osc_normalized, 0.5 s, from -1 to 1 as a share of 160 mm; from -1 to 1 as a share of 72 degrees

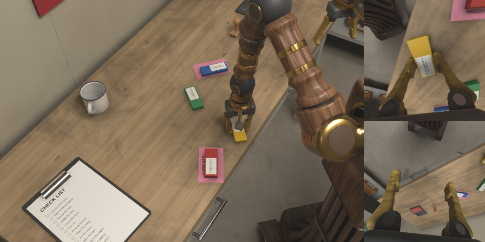R 428 34 242, 0 0 -100, 0 100 0, 100. L 320 356 20, 0 0 -100, 5 100 0, 39. Camera -431 639 1077, 61 -8 -79, -19 -98 -5

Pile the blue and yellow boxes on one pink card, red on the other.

[0.000, 0.000, 0.000, 0.000, 0.000, 0.000, -1.00, 0.121, 0.007, 0.299, -0.001, 0.000, -0.117, 0.42]
